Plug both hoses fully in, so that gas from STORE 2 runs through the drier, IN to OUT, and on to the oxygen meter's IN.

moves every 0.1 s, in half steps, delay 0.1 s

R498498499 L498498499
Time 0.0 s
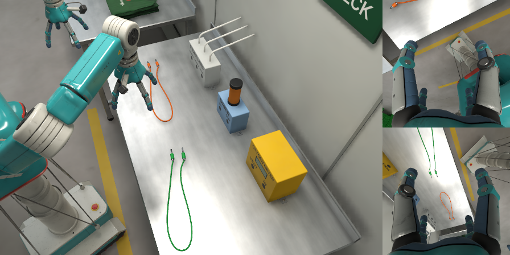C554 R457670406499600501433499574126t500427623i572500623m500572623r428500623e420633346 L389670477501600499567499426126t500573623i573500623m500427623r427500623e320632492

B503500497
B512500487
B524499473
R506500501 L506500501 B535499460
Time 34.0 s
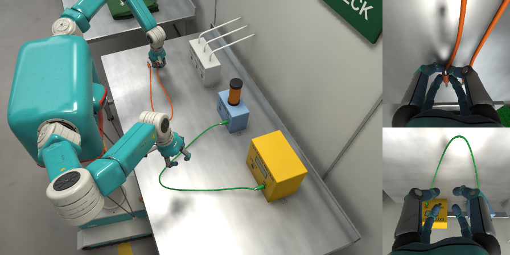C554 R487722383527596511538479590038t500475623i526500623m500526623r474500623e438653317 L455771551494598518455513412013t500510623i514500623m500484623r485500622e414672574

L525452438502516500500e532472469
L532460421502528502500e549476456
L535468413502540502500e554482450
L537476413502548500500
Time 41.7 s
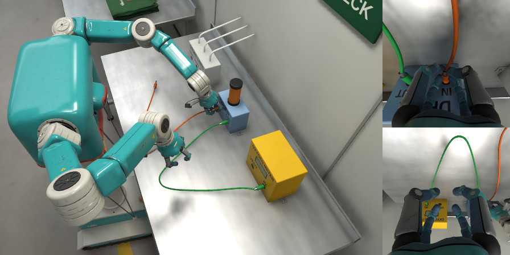C554 R487722383527596511538479590038t500475623i526500623m500526623r474500623e438653317 L523763469533594512415524547011t500508621i512500622m500484623r487500622e452690506

L496496499 E590522
E558514
hold
hold
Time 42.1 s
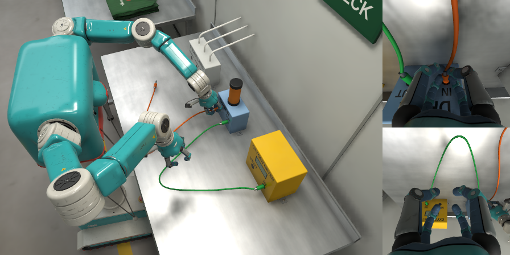C554 R487722383527596511538479590038t500475623i526500623m500526623r474500623e438653317 L523763469533594512415524547011t500508621i512500622m500484623r487500622e452690506

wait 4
Lt500472475i459500457m500543457r540500459
L498496499t500480484i467500471m500535471r532500473
Lt500500497i490500492m500513492r510500493
L497492501t500516502i511500500m500493500r490500501
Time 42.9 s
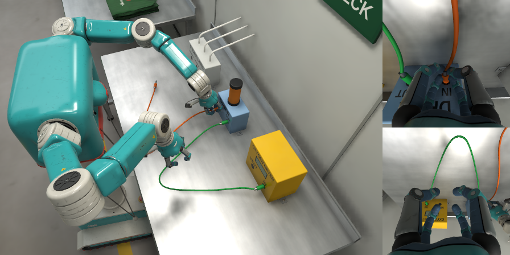C554 R487722383527596511538479590038t500475623i526500623m500526623r474500623e438653317 L523763469533594512415524547011t500508621i512500622m500484623r487500622e452690506

L486482501t500519503i514500501m500490501r487500501
L471468502t500520503i515500501m500489501r486500501
L453454512501498498500t500511502i510500501r491500501e495440541
L436450523500492500500t500502500i503500500m500497500r497500500e490426550
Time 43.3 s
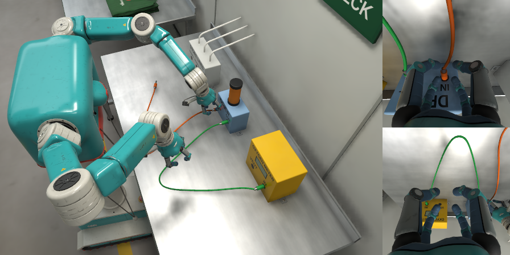C554 R487722383527596511538479590038t500475623i526500623m500526623r474500623e438653317 L519759469533594512415524547039t500527623i525500623m500475623r475500623e452686509

L422456538498480503500t500497500i499500500m500500501
L414462547497468505500m500501500r501500500
L414470552496458507500
L418478549495452509500
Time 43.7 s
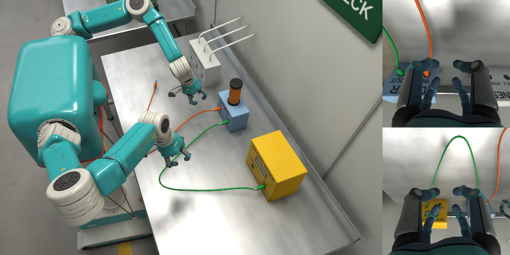C554 R487722383527596511538479590038t500475623i526500623m500526623r474500623e438653317 L502750478529594516408524530039t500526623i526500623m500474623r473500623e449671521

L421484551495448509500
L425488553493446508500
L426492552492446507500
L428496553492446507500
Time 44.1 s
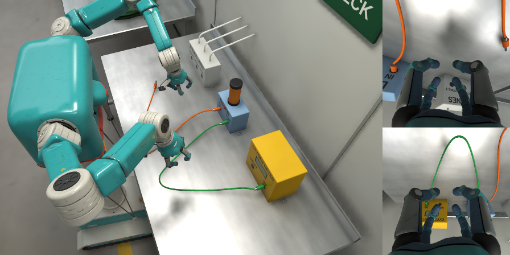C554 R487722383527596511538479590038t500475623i526500623m500526623r474500623e438653317 L483748490515597520403518487038t500526623i526500623m500474623r474500623e442663535

L428500555492446507500e468482555
L426504556491446504500
L426508556490450501500
L425514558490452501500
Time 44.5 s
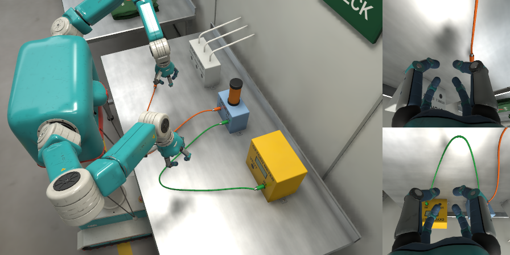C554 R487722383527596511538479590038t500475623i526500623m500526623r474500623e438653317 L468749502505599516415513449038t500526623i526500623m500474623r474500623e434660548

L430520552494462503500
L440526544496476502500
L457526530497490501500
L473522519
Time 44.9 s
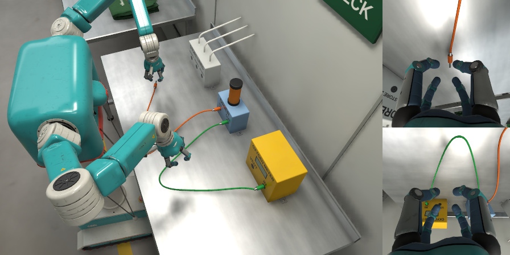C554 R487722383527596511538479590038t500475623i526500623m500526623r474500623e438653317 L455754512501599513427510433038t500526623i526500623m500474623r474500623e428661558

L487512511
L496504502
hold
hold
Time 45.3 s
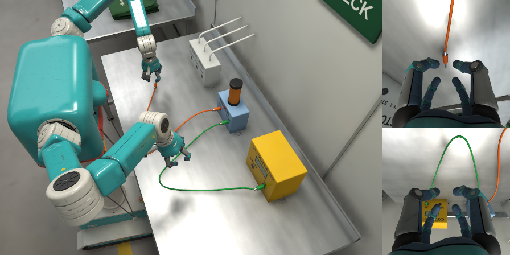C554 R487722383527596511538479590038t500475623i526500623m500526623r474500623e438653317 L453757513501599513426509433038t500526623i526500623m500474623r474500623e426663560

L499514497498498499500e508504493
L500530496497498501500
L501536494495498501500
L500536496
